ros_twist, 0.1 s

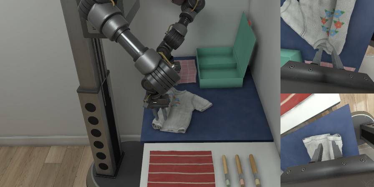R 283 -204 68, 16 0 -99, -99 4 -16, 30. L 296 86 70, 15 -1 -99, -99 5 -15, 30. Base. Camera 555 -1422 1093, -23 78 -57, 97 22 -9

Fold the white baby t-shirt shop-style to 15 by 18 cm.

right_twist: {linear: {x: 0.074, y: -0.007, z: -0.011}, angular: {x: -0.01, y: 0.25, z: -0.02}}
right_gripper: {position: 0.036}
left_twist: {linear: {x: 0.118, y: -0.018, z: -0.008}, angular: {x: -0.09, y: 0.18, z: -0.16}}
left_gripper: {position: 0.036}
cmd_vel: {linear: {x: 0.000, y: 0.000}, angular: {z: 0.00}}
